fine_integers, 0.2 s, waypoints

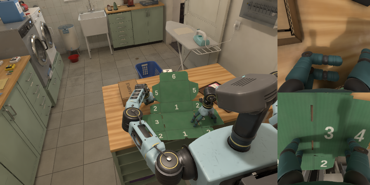R 428 -145 906, 1 1 -100, -6 -100 -1, 112, tips 19 -68 130, 19 66 131, -19 67 130, -19 -67 130. L 694 123 924, 35 -34 -87, -20 -94 29, 55, tips 19 93 115, 19 21 85, -19 21 85, -19 94 113. Base. Camera -218 365 1756, 78 -14 -62, -23 -97 -8
42830,-14547,90551,-31319,994,-126,11170,1885,-6781,13006,1857,6636,13056,-1857,6661,13030,-1857,-6680,13033,69370,12304,92355,27476,-2036,5592,5485,1857,9252,11473,1857,2147,8517,-1857,2147,8517,-1857,9412,11337,0,0,0

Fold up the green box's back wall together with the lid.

42783,-14636,89803,-31635,1275,-930,10302,2156,-6159,13263,1857,6143,13269,-1857,6596,13052,-1857,-6521,13099,66318,11075,93728,27679,-2322,3573,5488,1857,9241,11486,1857,2160,8528,-1857,2160,8528,-1857,9591,11157,-8,0,-3
